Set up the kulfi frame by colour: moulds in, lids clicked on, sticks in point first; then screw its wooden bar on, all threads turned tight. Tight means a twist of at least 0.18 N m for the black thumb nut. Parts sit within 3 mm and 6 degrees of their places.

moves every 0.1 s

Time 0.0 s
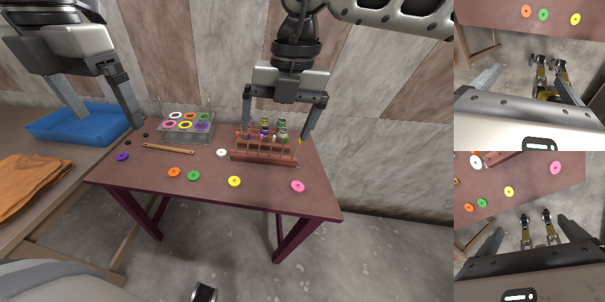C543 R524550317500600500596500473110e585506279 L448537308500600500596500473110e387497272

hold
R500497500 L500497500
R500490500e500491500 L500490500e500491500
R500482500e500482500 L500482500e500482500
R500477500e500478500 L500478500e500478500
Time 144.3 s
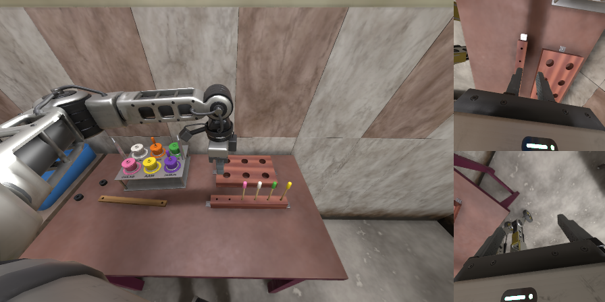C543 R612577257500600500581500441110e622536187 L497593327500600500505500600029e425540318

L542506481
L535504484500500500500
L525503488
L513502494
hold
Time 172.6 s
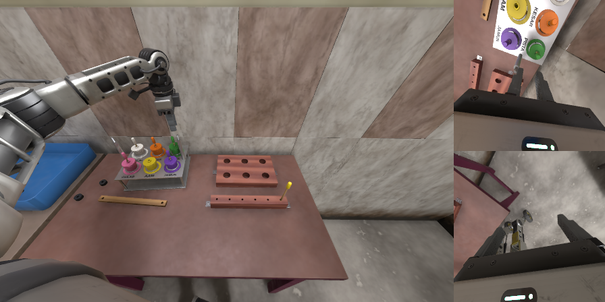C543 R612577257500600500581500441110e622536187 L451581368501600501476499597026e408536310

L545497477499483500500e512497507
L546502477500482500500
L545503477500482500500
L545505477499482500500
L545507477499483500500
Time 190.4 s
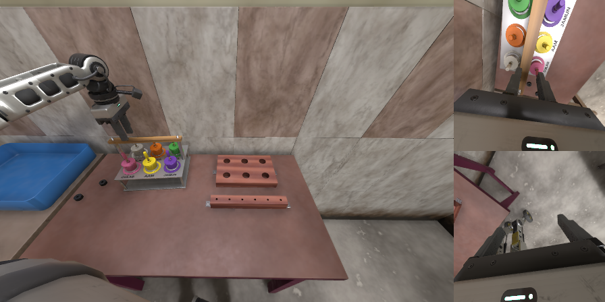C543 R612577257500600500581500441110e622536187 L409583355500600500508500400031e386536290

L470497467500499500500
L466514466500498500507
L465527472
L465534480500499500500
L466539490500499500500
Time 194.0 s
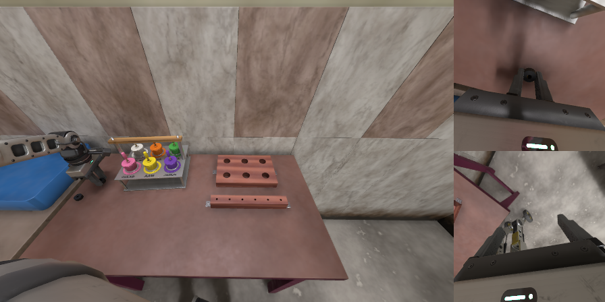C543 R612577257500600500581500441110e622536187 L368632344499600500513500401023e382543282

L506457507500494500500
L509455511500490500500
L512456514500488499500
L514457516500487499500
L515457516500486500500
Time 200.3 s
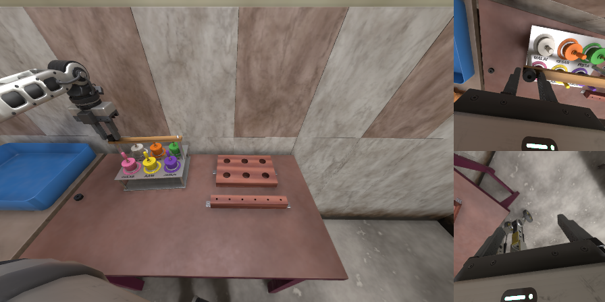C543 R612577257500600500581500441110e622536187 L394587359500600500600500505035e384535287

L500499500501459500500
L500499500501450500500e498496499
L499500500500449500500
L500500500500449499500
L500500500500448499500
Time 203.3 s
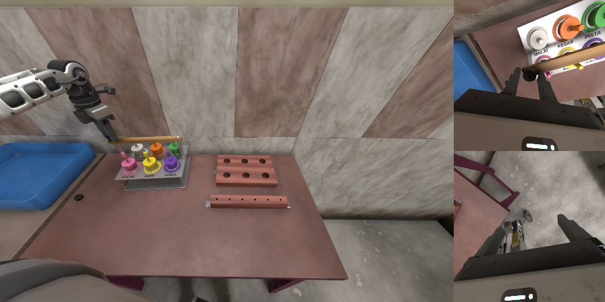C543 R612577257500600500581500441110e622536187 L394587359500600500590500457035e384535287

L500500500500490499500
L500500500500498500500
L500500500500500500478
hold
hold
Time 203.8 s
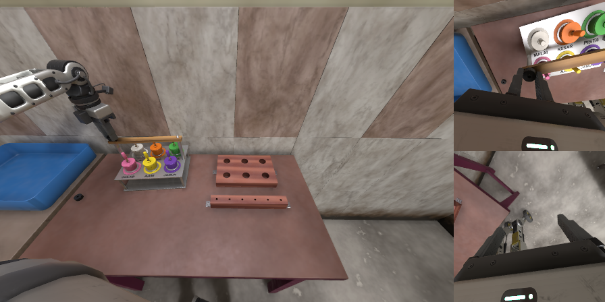C543 R612577257500600500581500441110e622536187 L394587359500600500592500461025e384535287

hold
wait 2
L500500500500522500500
L500500500500544500500
L500500500500551500500
L500500500500551501500
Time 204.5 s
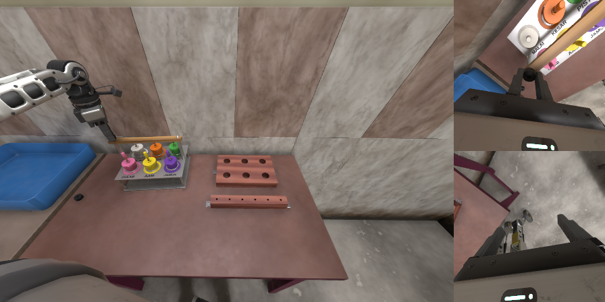C543 R612577257500600500581500441110e622536187 L394587359500600500560500420025e384536287

L500500500500551501500
L500500500500551500500
L500500500500552500500
L500500500500552500500
L500500500500551500500e499497499
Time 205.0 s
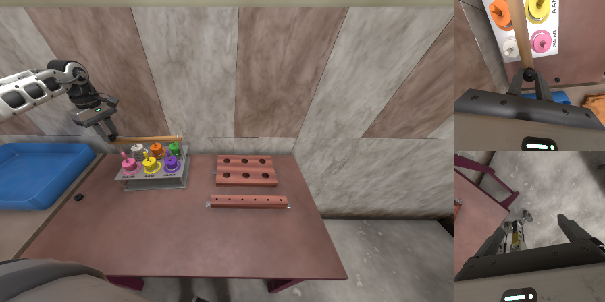C543 R612577257500600500581500441110e622536187 L394587359500600500467500406025e384536287

L500501500501551500500
L500501500500551500500
L500501500500552500500
L500501500501552500500
L500501499500551500500
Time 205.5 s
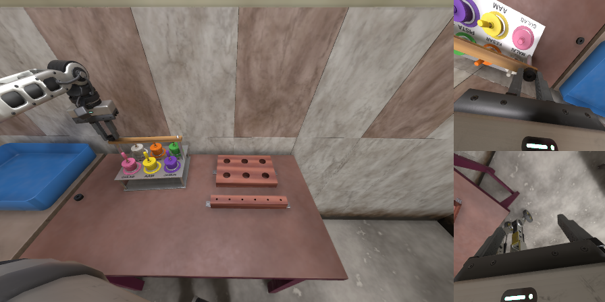C543 R612577257500600500581500441110e622536187 L394587359500600500401500485025e384535287

L500501499500551500500
L500501499500551500500
L500501499500551500500
L500501499500552500500
L499501500500552500500
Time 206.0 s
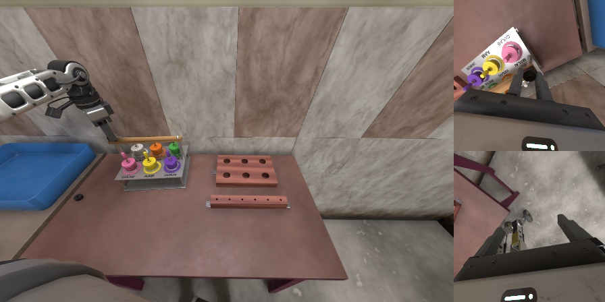C543 R612577257500600500581500441110e622536187 L394587359500600500433500574025e384536287

L499501500500551500500e499497499
L499501500500551500500
L499501500500551500500
L499501500500551500500
L499501500500552500500
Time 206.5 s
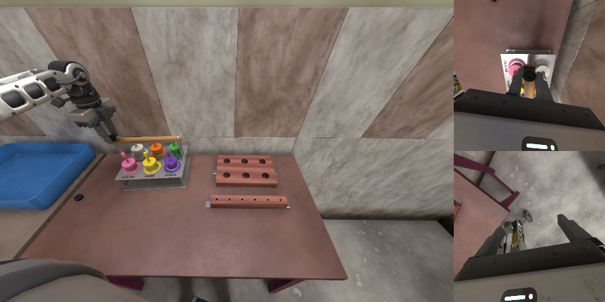C543 R612577257500600500581500441110e622536187 L394588359500600500524500597025e384535287

L499501500501552500500
L499501500500551500500
L499501500500551500500
L499501500501551500500
L499501500500551500500
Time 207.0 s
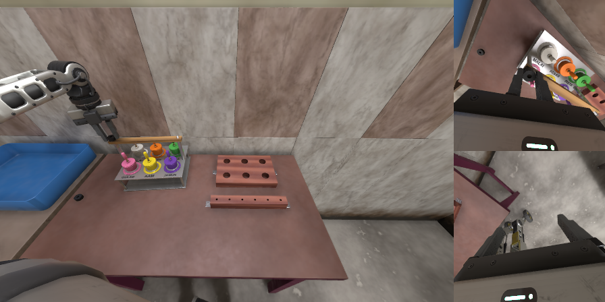C543 R612577257500600500581500441110e622536187 L394588359500600500594500534025e384536287

L500501500500548500500
L500501500501530500500
L500501500500510500500
hold
L500501500500500500500
hold
L500501500500500500510
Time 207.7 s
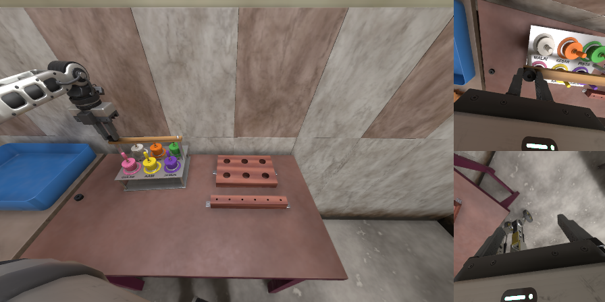C543 R612577257500600500581500441110e622536187 L394588359500600500600500498025e384536287

hold
L500500500
hold
L500499501500496500500
L500499501500478500500
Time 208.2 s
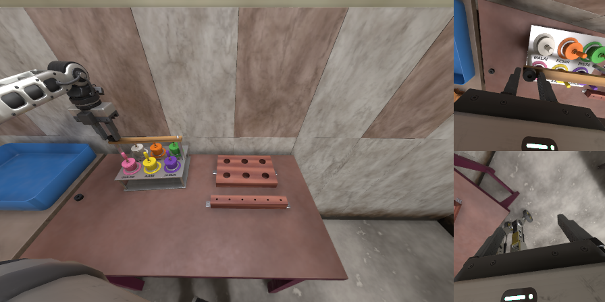C543 R612577257500600500581500441110e622536187 L394588359500600500600500500035e384536287

L500500500500459500500e499497500
L500500499500450500500
L500500500500449500500
L500500500500449500500
L500500500500448500500
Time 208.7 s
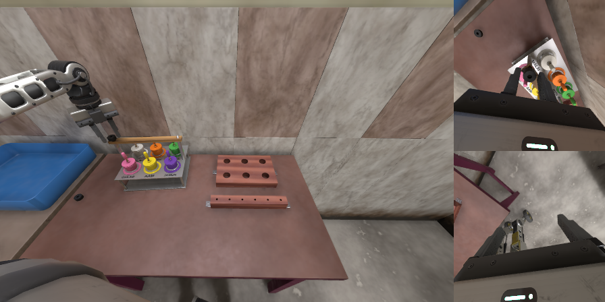C543 R612577257500600500581500441110e622536187 L394587359500600500563500578035e384535287

L500500500500448500500
L500500500501449500500
L500500500501449500500
L500500500500449499500
L500500500500449499500
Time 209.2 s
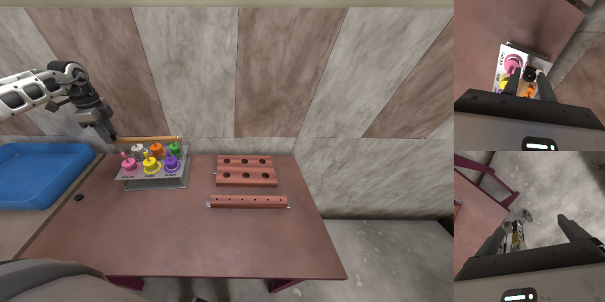C543 R612577257500600500581500441110e622536187 L394587359500600500470500595035e384536287

L500500500500448500500e499497501
L500500500500448500500
L500500500500449500500
L500501500500449500500
L500500500500449500500
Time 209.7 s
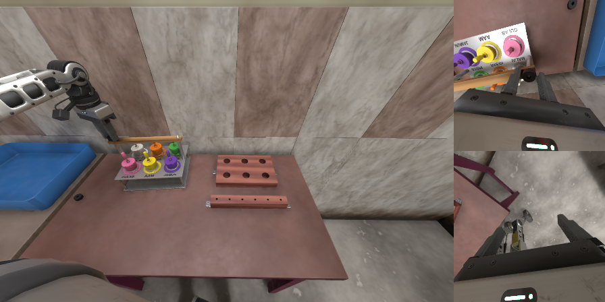C543 R612577257500600500581500441110e622536187 L394587359500600500404500528035e384535287

L500500500500449500500
L500500500500448500500
L500500500500448500500
L500500500500449500500
L500500500500449500500
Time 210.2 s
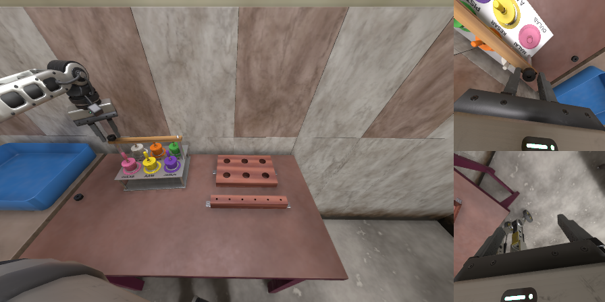C543 R612577257500600500581500441110e622536187 L394587359500600500424500435035e384536287

L500500500500449500500
L500500500500449500500e499497499
L500500500500448500500
L500500500500448499500
L500500500500449499500
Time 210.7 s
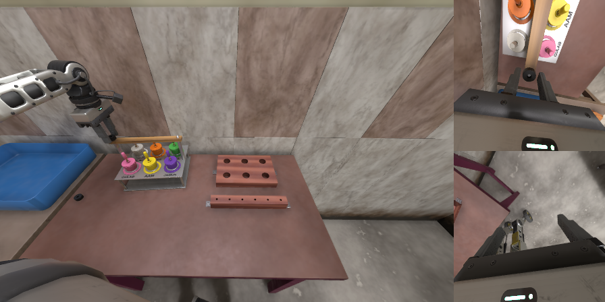C543 R612577257500600500581500441110e622536187 L394587359500600500512500401035e384535287

L500500500500449500500
L500500500500449500500
L500500500500449500500
L500500500500452500500
L500500500500470500500
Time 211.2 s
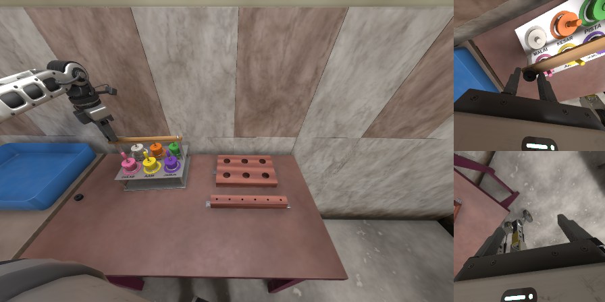C543 R612577257500600500581500441110e622536187 L394587359500600500588500453035e384536287

L500500500500490500500
hold
L500500500500500500478
hold
hold
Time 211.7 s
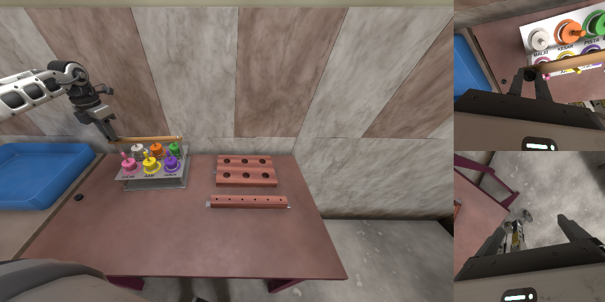C543 R612577257500600500581500441110e622536187 L394587358500600500592500461023e384536287

hold
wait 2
L500500500500522500500
L500500500500544500500
L500500500500551500500
L500500500500551500500
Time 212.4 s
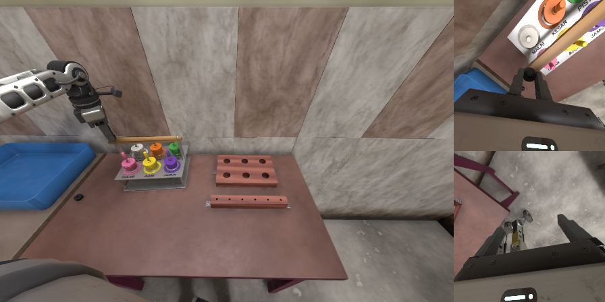C543 R612577257500600500581500441110e622536187 L394587359500600500552500415023e384536287

L500500500500551500500e499496500
L500500500500551501500
L500500500500551500500
L500500500500552500500
L500500500500552501500
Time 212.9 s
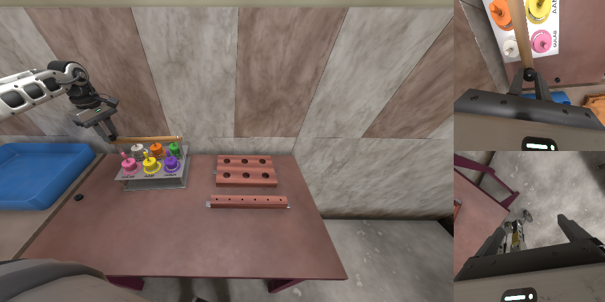C543 R612577257500600500581500441110e622536187 L394588359500600500458500409023e384535287

L500500500500551501500
L500500499500551500500
L500500499501552500500
L500500499501552500500
L500500499501551500500
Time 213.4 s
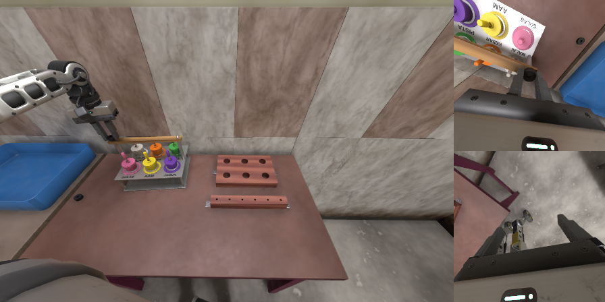C543 R612577257500600500581500441110e622536187 L394588359500600500401500485023e384536287

L500500499501551500500
L500500499501552500500
L500500499501552500500
L500500499501551500500
L499500499500551500500e498496499
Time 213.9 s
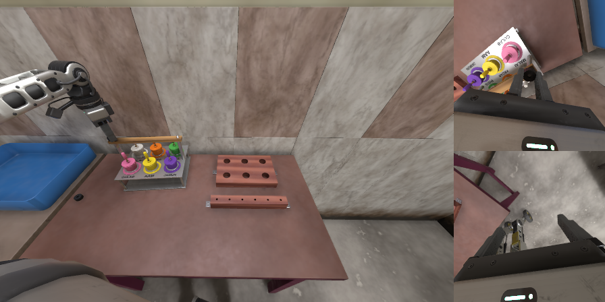C543 R612577257500600500581500441110e622536187 L394588359500600500433500574023e384536287

L499500499500551500500
L499500499501551500500
L499500499500552500500
L499500500500552500500
L499500500500551500500
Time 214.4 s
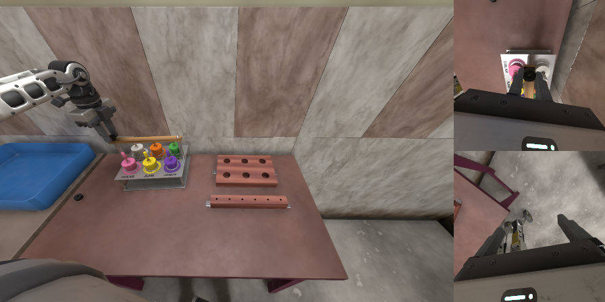C543 R612577257500600500581500441110e622536187 L394587359500600500525500597023e384535287

L499500500500551500500
L499500500500551500500
L499500500500551500500
L499500500500551500500
L499500500500551500500
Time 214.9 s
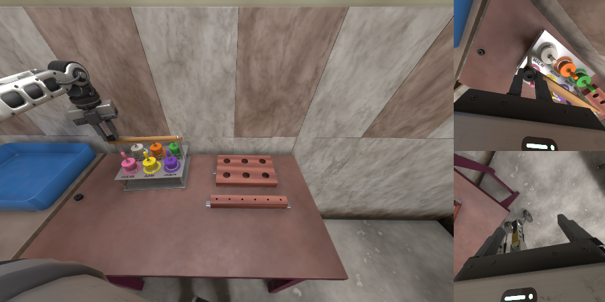C543 R612577257500600500581500441110e622536187 L394588358500600500594500534023e384535287

L499500500500548500500
L500500500500530500500
L500500500500510500500
hold
hold
L500500500500500500512
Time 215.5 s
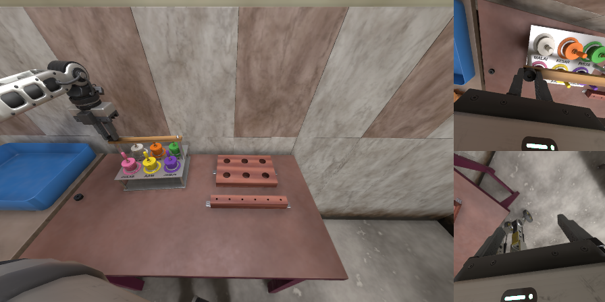C543 R612577257500600500581500441110e622536187 L394588358500600500600500498023e384535287

hold
hold
hold
L500500501500488500500
L500500501500468500500
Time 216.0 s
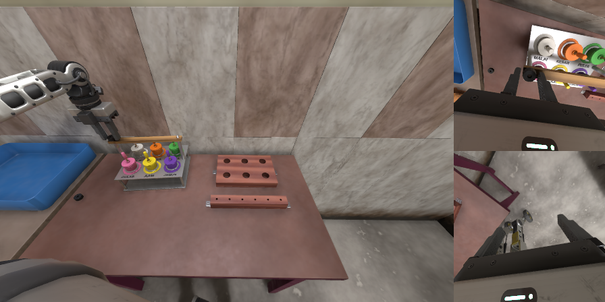C543 R612577257500600500581500441110e622536187 L394588359500600500600500505035e384535287

L500500500500454500500e499497499
L500500499500449500500
L500500500500448500500
L500500500500449500500
L500500500500449500500
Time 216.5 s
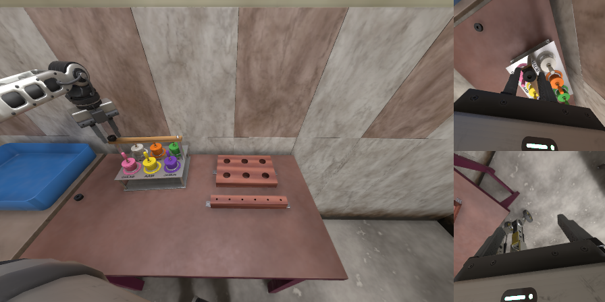C543 R612577257500600500581500441110e622536187 L394588359500600500555500584035e384535287

L500500500500448500500
L500500500501448500500
L500500500501449500500
L500500500500449499500
L500500500500449499500
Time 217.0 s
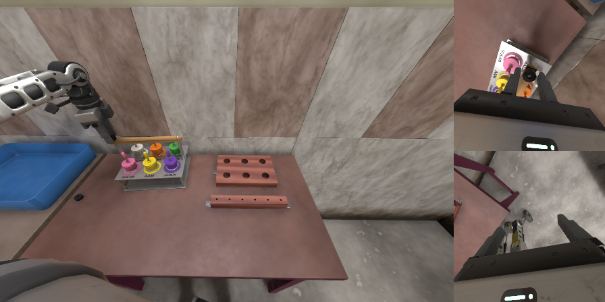C543 R612577257500600500581500441110e622536187 L394588359500600500460500592035e384536287

L500500500500449500500
L500500500500448500500e499497500
L500500500500448500500
L500499500500449500500
L500500500500449500500
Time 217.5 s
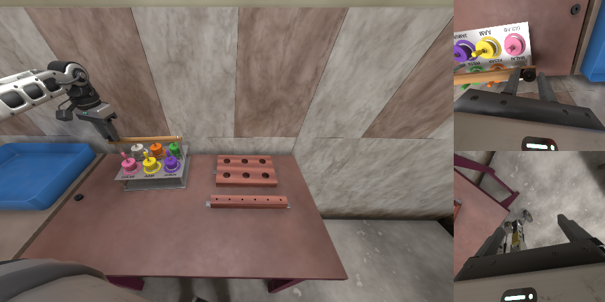C543 R612577257500600500581500441110e622536187 L394588359500600500402500518035e384535287

L500500500500449500500
L500500500500449500500
L500500500500448500500
L500500500500448500500
L500500500500449500500
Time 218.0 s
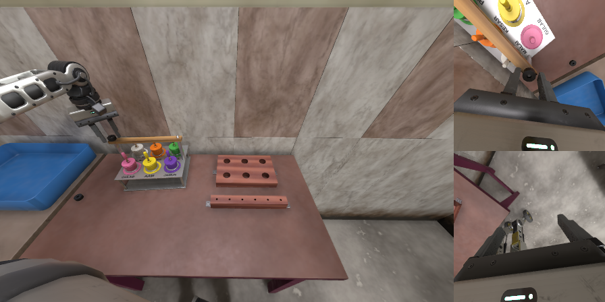C543 R612577257500600500581500441110e622536187 L394588359500600500431500428035e384536287

L500500500500449500500
L500500500500449500500
L500500500500449500500e499497500
L500500500500448500500
L500500500501448499500
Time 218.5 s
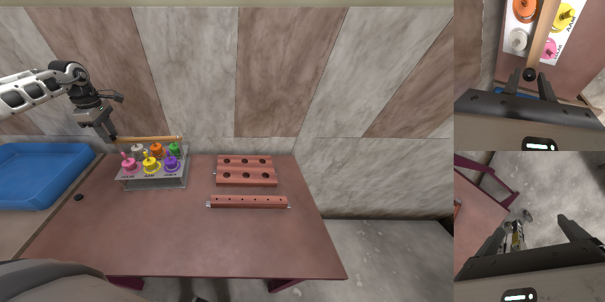C543 R612577257500600500581500441110e622536187 L394587359500600500521500402035e384535287

L500501500500449499500
L500500500500449500500
L500500500500449500500
L500500500500460500500
L500500500500481500500
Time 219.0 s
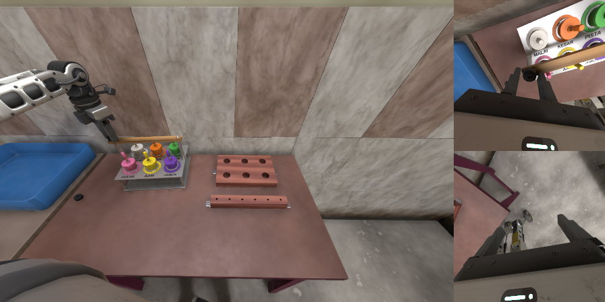C543 R612577257500600500581500441110e622536187 L394588359500600500590500457035e384535287

hold
hold
L500500500500500500495
hold
L500500500500500500495
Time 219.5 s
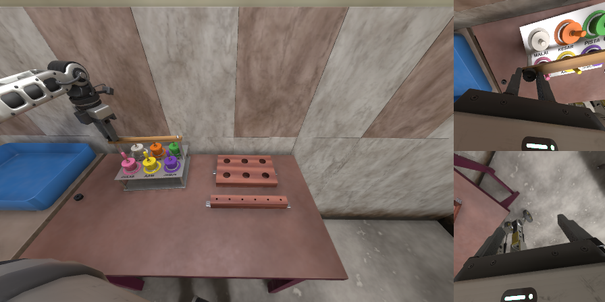C543 R612577257500600500581500441110e622536187 L394588359500600500592500461030e384535287

hold
L500500500500500500495
hold
hold
hold
L500500500500522500500
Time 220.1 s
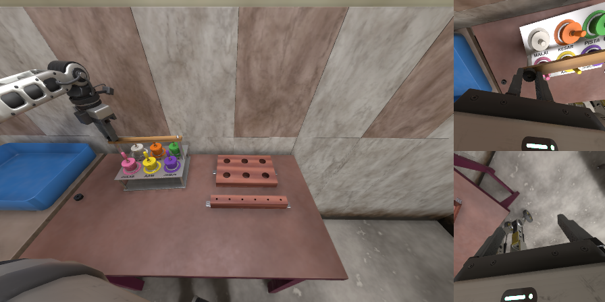C543 R612577257500600500581500441110e622536187 L394588359500600500590500457025e384535287

L500500500500544500500
L500500500500551500500
L500500500500551500500
L500500500500551500500
L500500500500551500500e499497499
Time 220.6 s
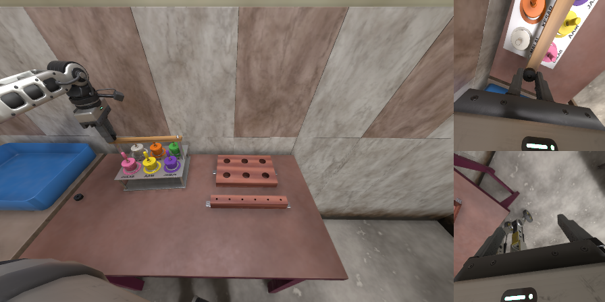C543 R612577257500600500581500441110e622536187 L394588359500600500516500401025e384536287

L500500500500552501500
L500500500500552501500
L500500500500551500500
L500500500500551500500
L500500500500552500500
